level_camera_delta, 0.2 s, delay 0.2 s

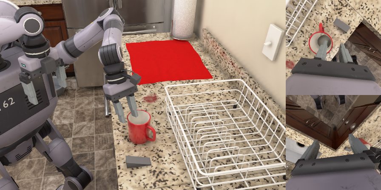R -280 433 620, 0 100 0, 58 0 81, 94. L -51 555 648, 23 93 -29, -81 2 -59, 38. Camera 678, 0 59 81, 100 0 0

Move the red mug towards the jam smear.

R500500500 L504519498
